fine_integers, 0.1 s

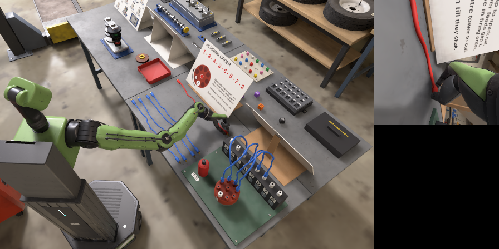R 320 -802 832, -62 -47 -63, 60 -80 0, 1, tips 15 36 124, 16 60 125, 6 44 68, -10 40 60. Base. Camera -560 -612 2113, 58 2 -81, 4 -100 0
32012,-80235,83246,24798,8252,-11790,150,1491,3555,12392,1609,6020,12518,639,4390,6819,-993,4041,5968,0,0,0

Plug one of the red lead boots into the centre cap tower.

32049,-80210,84127,24712,8254,-11965,0,2030,7490,10214,2361,2083,10203,637,4387,6564,-993,4140,5715,5,0,-2
